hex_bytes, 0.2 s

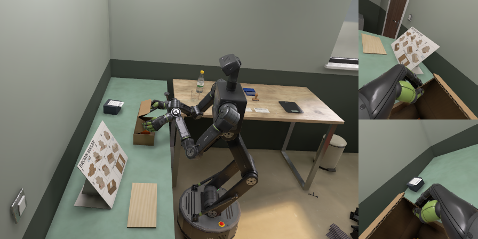R -152 965 1789, -85 43 -30, -34 -1 94, 0, tips 15 39 123, 18 52 125, 4 51 125, -11 50 120, -28 50 108. L -144 965 1565, -88 42 24, 27 0 96, 0, tips 16 -39 124, 22 -52 126, 5 -51 124, -12 -49 120, -28 -50 109. Base. Camera 1130, 5 50 86, 100 -9 0

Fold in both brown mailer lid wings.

7537DA7CC80086C802FFF7FA7F480280080080080080080080080080080080080075B8297CE7F0869804FFF80080080080080080080080080080080080080E7FB7FE800800800
